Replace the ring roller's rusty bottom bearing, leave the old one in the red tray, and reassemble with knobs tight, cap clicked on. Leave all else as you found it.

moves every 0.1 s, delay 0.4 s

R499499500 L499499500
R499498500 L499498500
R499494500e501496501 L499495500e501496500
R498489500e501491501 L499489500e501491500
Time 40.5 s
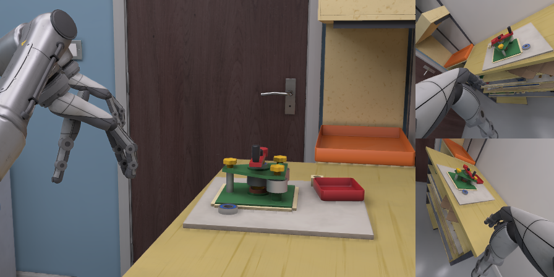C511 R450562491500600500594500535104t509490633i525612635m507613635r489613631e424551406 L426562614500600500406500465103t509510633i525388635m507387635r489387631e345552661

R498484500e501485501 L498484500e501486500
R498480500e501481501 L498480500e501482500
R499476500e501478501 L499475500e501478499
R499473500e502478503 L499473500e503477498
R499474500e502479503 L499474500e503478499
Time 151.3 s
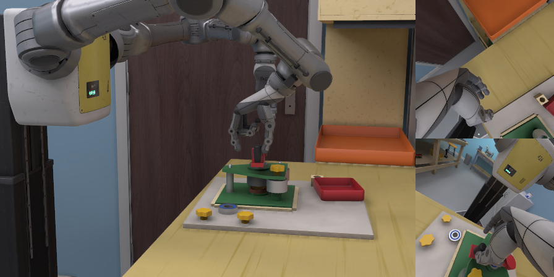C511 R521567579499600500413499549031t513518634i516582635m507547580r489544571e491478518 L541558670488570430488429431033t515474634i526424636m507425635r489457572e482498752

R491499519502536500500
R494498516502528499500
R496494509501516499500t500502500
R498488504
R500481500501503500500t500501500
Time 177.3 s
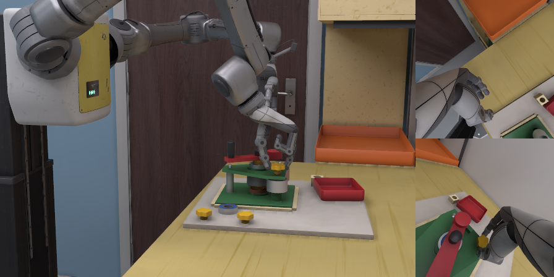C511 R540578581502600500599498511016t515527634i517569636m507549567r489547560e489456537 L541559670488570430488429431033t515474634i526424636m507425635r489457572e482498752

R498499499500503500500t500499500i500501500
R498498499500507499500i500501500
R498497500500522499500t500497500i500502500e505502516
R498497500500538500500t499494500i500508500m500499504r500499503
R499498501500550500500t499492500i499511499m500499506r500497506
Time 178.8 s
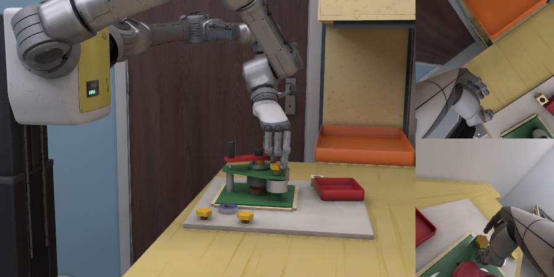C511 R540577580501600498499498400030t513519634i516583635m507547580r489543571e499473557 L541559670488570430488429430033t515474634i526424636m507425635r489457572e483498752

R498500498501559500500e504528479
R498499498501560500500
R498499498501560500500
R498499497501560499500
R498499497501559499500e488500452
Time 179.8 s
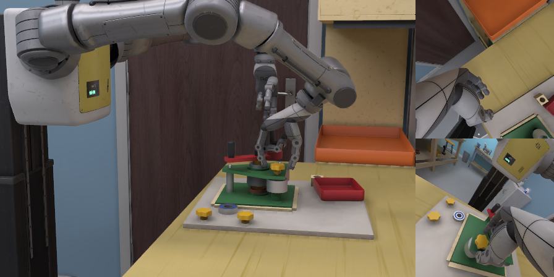C511 R539577580498600500416499554030t513519634i516583635m507547580r489543571e498489527 L541559670488570430488429431033t515474634i526424636m507425635r489457572e482498752

R499498500501560498500
R499499500501560498500
R498498500501559499500
R499498500500559499500
R500498501500559498500e508475528
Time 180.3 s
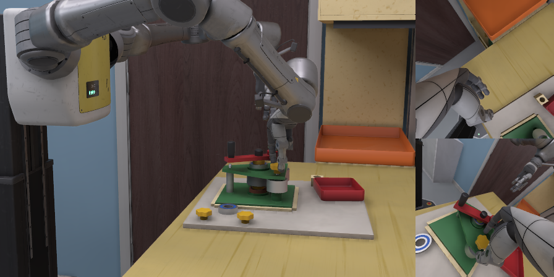C511 R539577580499600501508499600030t513519634i516583635m507547580r489543571e485479506 L541558670488570430488429431033t515474634i526424636m507425635r489457572e482498752

R500498499499554498500e510494520
R498500497499545499500e511511510
R497501497498527499500e509512506
R497500497498511499500
hold
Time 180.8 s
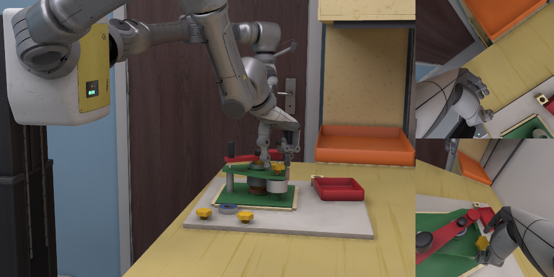C511 R540577582501600502591498542030t513519634i516583635m507547580r489543571e484467514 L541558670488570430488429431033t515474634i526424636m507425635r489457572e482498752

hold
hold
hold
hold
R499499500
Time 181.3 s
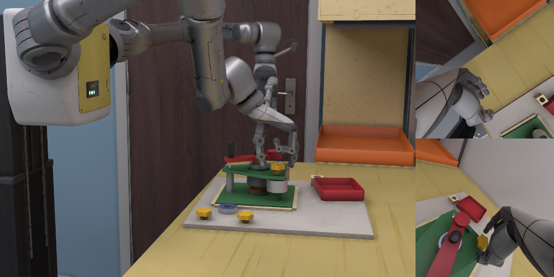C511 R539577581502600500599498510030t513519634i516583635m507547580r489543571e486469515 L541558670488570430488429431033t515474634i526424636m507425635r489457572e483498752

hold
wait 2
R500501498500501500500t501503500i500497500e501507497
R500502498t501504500i500496500e501510494
R500502498501502500500i500496500e501511494
Rt501503500i500496500e501508496
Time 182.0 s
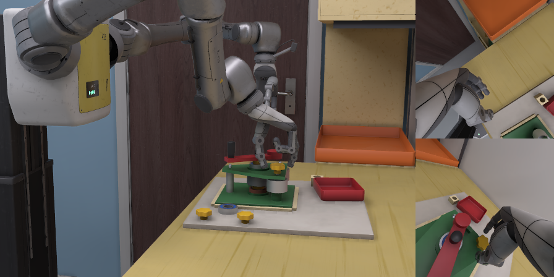C511 R540577581502600500599498510030t513519634i516583635m507547580r489543571e486469515 L541559670488570430488429431033t515474634i526424636m507425635r489457572e482498752

R498500499500501500500t501503500i500497500
R498499499i500496500
Rt501503500
Rt501503500i500497500
Ri500497500
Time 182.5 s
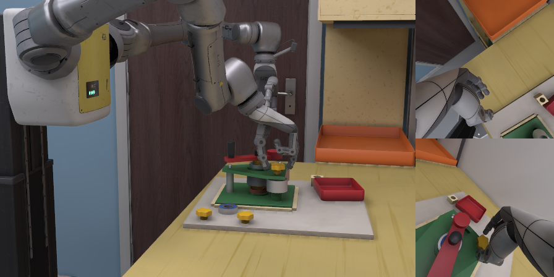C511 R540578581502600500600498508023t514523634i516577635m507547580r489543571e487473513 L541558670488570430488429431033t515474634i526424636m507425635r489457572e482498752

R499499499500497500500t501503500i500497500
R499499500500481500500t500498500i500496500
R499499500500462500500
R499499499501448500500t500502500i500499500
R498500498501441500500t501508499i501496499m500500499r500500499
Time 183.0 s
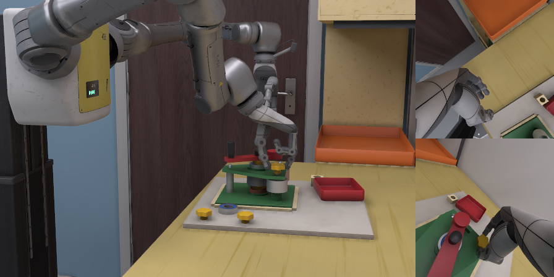C511 R540578581502600500600498510017t515527634i517573635m507547580r489543571e486473513 L541559670488570430488429431033t515474634i526424636m507425635r489457572e482498752

R498499498501439500500t501513498i501492498m500500496r500500497
R498499499501439500500t501513497i501491497e512505514
R499499500501438500500t501512497i501490497m500500496r500500497
R499499499500438501500t501513498m500500497r500500497e524527523
R499499499500439501500t501512498i501491498m500500497r500500497e527537526
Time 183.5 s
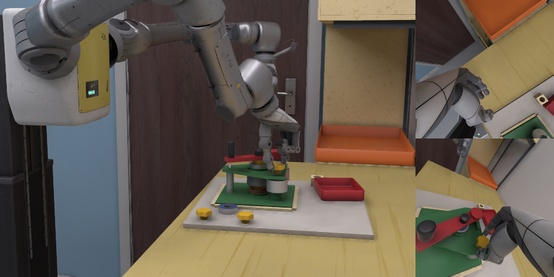C511 R540578581502600501564498576016t515527634i517571635m507547579r489543571e482473506 L541558669489570430488429430033t515474634i526424636m507425635r489457572e482498752

R499499498499439501500t501513497m500500497r500501497
R499500499499438501500t501512497m500500497r500501497
R499500500499438501500t501511497m500500497r500501497
R498499500499439501500t501510498i502489497m500500497r500501497e522524552
R498499500499439500500t501511498m500501498
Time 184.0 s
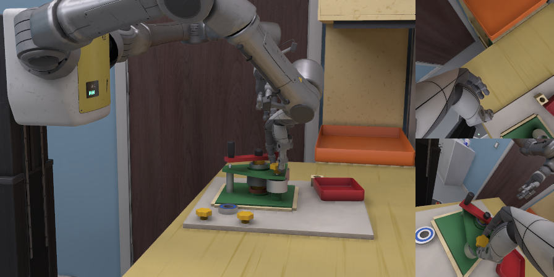C511 R539578580500600502452498587015t515528634i516572635m507547573r489544565e493484519 L541558669489571430488429430033t515474634i526424636m507425635r489457572e482498752

R498500500499439500500t500511498m500501498r500501498
R499499500499438500500t501511498m500501499r500502499
R499499500498438500500t501511498i501490498
R499500500498438500500t501512497
R499500500498438500500t501512497e497474527
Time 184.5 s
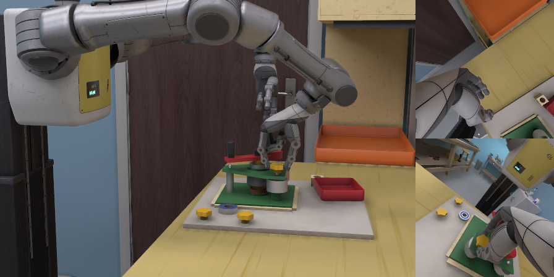C511 R539578580499600501400499497016t515528634i517571635m507548569r489545561e502491542 L541559670488570430488429430033t515474634i526424636m507425635r489457572e482498752

R499499500499439500500t501511497
R499499499499438500500t501511497i501489497
R499500499499438500500t501511498
R499500499499438500500t501511498e489469498
R499499500499439500500
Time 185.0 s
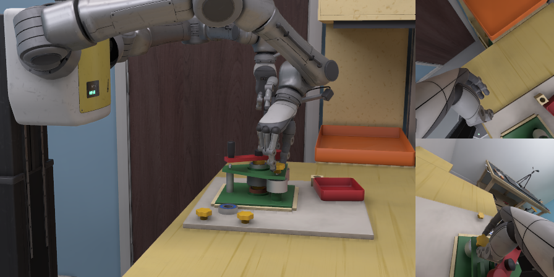C511 R540578580500600499457499410015t515528634i517572635m507548568r489547560e501479556 L541558670488570430488429431033t515474634i526424636m507425635r489457572e483498752

R498500500500439500500
R498500500500439500500t501512497
R498500499500439500500t501512497e487482471
R498500500500439499500t501512498
R498500500500444499500t501512498
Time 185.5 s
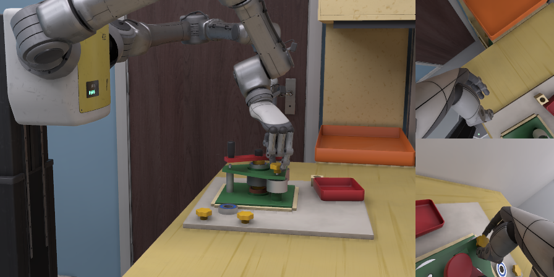C511 R540578580501600498552498415016t515528634i516571635m507548568r489547560e496466554 L541558670488570430488429431033t515474634i526424636m507425635r489457572e483498752

R498500499501453500500t501512498
R498500499501472500500t501512497
Rt501512497
R499500499500498500500t500512497
Rt500511497
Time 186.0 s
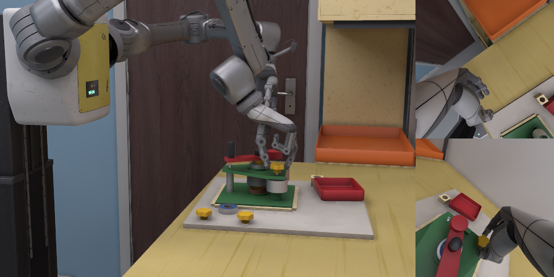C511 R540578581502600500600498509016t515528634i516571635m507548568r489547560e489456536 L541558670488570430488429431033t515474634i526424636m507425635r489457572e483498752

Rt500511497
Rt500509498i501493498
Rt500503500i500498500
R499499499500502500500t500500501i500501500
R499499499500503500500t500499500
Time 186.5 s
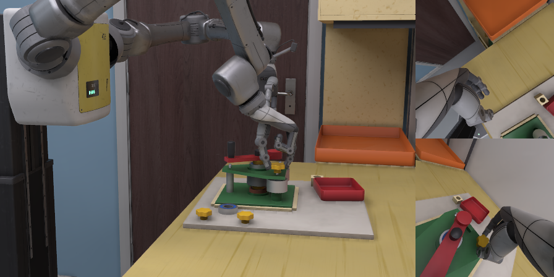C511 R540578581502600500598498518016t515528634i516571635m507548568r489547560e488456534 L541559670488570430488429431033t515474634i526424636m507425635r489457572e483498752

R499500499500503499500i500501500
R498499499500503499500t500499500i500501500e502501504
R498499499500506500500t500497500i500503500e502500507
R498498500500518500500t499494500i500507500m500499503r500499503
R498498501501532500500t499494500i500508500m500499506r500497507e508504521
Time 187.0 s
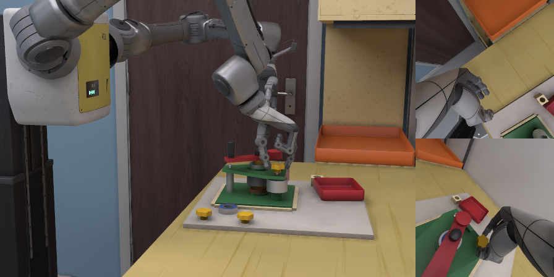C511 R540578581502600500599498515019t514526634i516572635m507548568r489547560e488456534 L541559670488570430488429431033t515474634i526424636m507425635r489457572e483498752

R498498500500543500500i500506500m499500506r500497507
R499499500500548500500m499500507r500498506
R499499500500551500500m500500506r500499504
R499500499500551500500r500500503e513517529
R499500499499551500500m500500502
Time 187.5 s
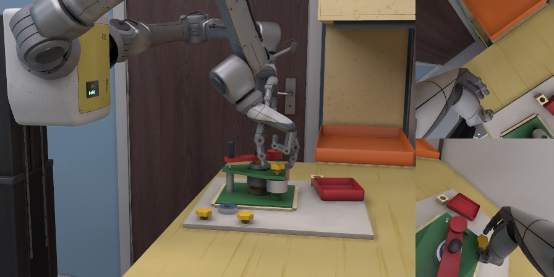C511 R540577580502600500596498474028t513520634i516581635m507547573r489544566e490457542 L541558670488570430488429431033t515474634i526424636m507425635r489457572e482498752

R499499499499552500500m500500501
R499499500500552501500
R499500499501551500500
R499500499500545500500
R499500499500537500500
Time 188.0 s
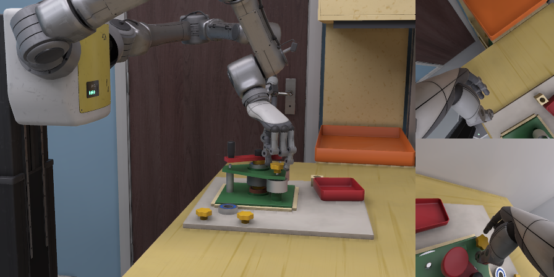C511 R540577580502600498538497407030t513519634i516582635m507547579r489544571e496466555 L541559670488570430488429431033t515474634i526424636m507425635r489457572e483498752

R499500499500522500500
hold
hold
hold
hold
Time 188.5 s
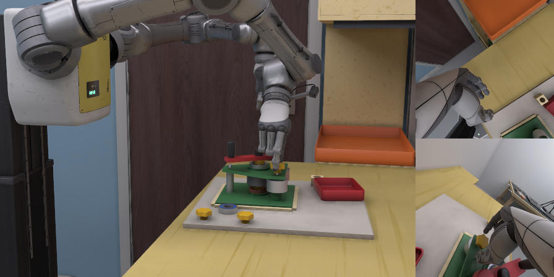C511 R540577580500600498467498405030t513519634i516582635m507547580r489544571e501477557 L541559670488570430488429430033t515474634i526424636m507425635r489457572e483498752

R499499499
R499499498
hold
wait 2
R498499499501508500500t501504500i500497500
R498499499501515500500t501506500i500496500
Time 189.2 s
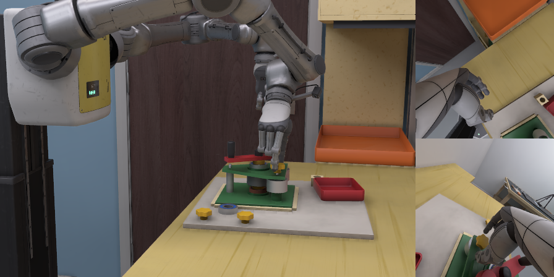C511 R540577580500600498467498406030t513519634i516582635m507547580r489544571e501477556 L541559670488570430488429431033t515474634i526424636m507425635r489457572e483498752

R498500498500513500500i500496500
R498500499500506500500t501505500i500496500
Rt501505500i500496500
Ri500496500
Rt501505500i500496500
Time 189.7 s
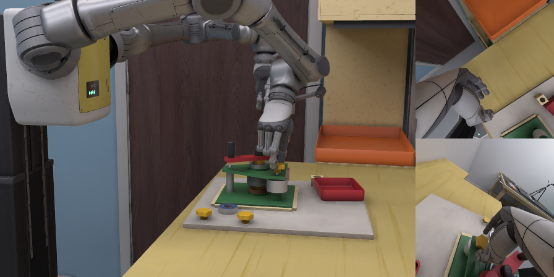C511 R540577580499600498454498411023t514524634i516578635m507547580r489544571e501480555 L541559670488570430488429431033t515474634i526424636m507425635r489457572e483498752

Rt500499500i500496500
Ri500496500
R499499498500498500500t500502499i499500500
R499499499500486500500t501508499i500496499e498493505
R499498499500472500500t501512498i501492498m500500497r500500497
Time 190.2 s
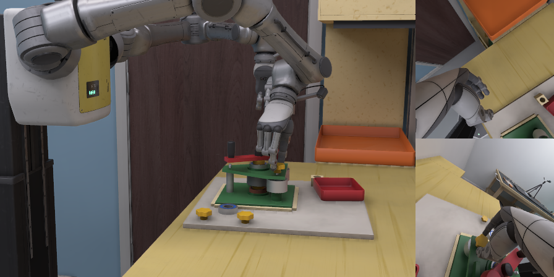C511 R540577580499600498453498412017t515527635i517573635m507547580r489544571e501480555 L541559670488570430488429431033t515474634i526424636m507425635r489457572e482498752

R498497499500465500500t501514497i502489497
R498497499500464500500t501513497m500500496r500500497
R499497499500464500500t501514497i501489497m500500497r500500497
R499496499500464499500t501513497m500500497r500500497e493481498
R499496499500466499500t501514497m500500497r500500497e493482497
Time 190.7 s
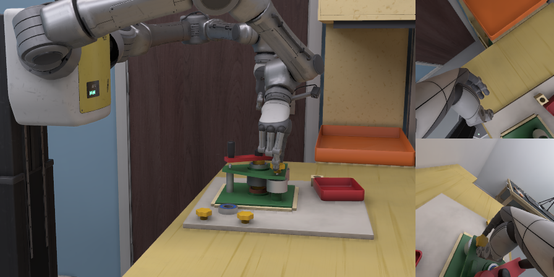C511 R540577580499600498484498401015t515528634i517571635m507547577r489544569e500474556 L541559670488570430488429431033t515474634i526424636m507425635r489457572e482498752

R499496499500469500500t501514497m500500497r500501497
R499497499500480500500t501514497m500500497r500501497
Rt501514496m500500497r500501497
Rt501514496m500500497r500501498
Rt501514496m500501497r500501498
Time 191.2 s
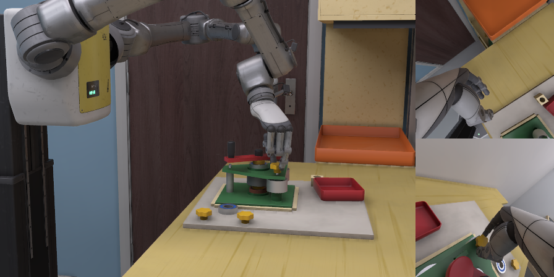C511 R540577580500600498544498410015t515528635i516571635m507547573r489544564e496465554 L541558670488570430488429431033t515474634i526424636m507425635r489457572e483498752

R499497499500498499500t501514497r500502499
R499497499500488499500t501514497r500501499
R499497499500477500500t501514497
R499497499500471500500t501514497
R499497499500469500500t501514497
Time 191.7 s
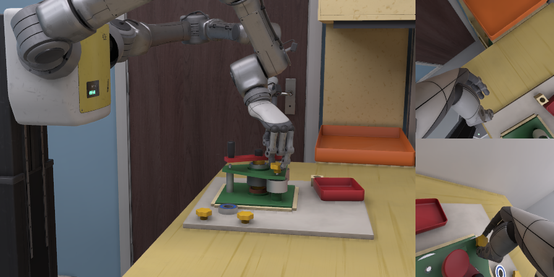C511 R540577580501600498551498414015t515528634i516571635m507548568r489546560e495464553 L541559670488570430488429431033t515474634i526424636m507425635r489457572e483498752

R499497499500468500500t501514496e492490485
R498498499500468500500t501514496
R498499499500469500500t501514497
R499499499501472499500t501512497
R498500499501483499500t501512497
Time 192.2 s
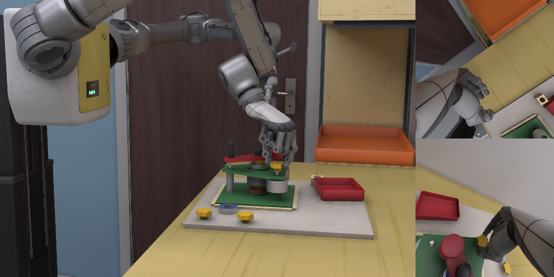C511 R540576580502600499586498449015t515529635i516571635m507548568r489547560e492458546 L541558670488570430488429431033t515474634i526424636m507425635r489457572e483498752

Rt501513497
Rt501512497
R499499500t500512497
Rt500512497
R499495499500500500500t500512497
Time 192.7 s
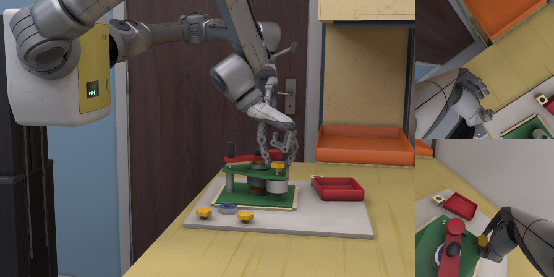C511 R540576580502600500599498485015t515529634i516572635m507548568r489547560e489457539 L541558670488570430488429431033t515474634i526424636m507425635r489457572e483498752

R499491499t500512497
R498484498500503500500t500513497
R498480497500509500500t500513497e494487505
R498485494500520500500t500512497e498491511
R498492490500531500500t500512497e504499516
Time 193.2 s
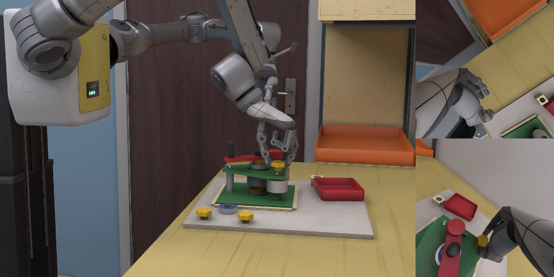C511 R540575580502600500599498485015t515529634i516572635m507548568r489547560e489455539 L541559670488570430488429431033t515474634i526424636m507425635r489457572e483498752

R497499485500542500500t500512497e509508518
R497501482500551500500t500513497e513514519
R496503481500556501500t500513497e515520516
R496503482500557501500t500512497e516526508
R496503481500557500500t500512497e516534495
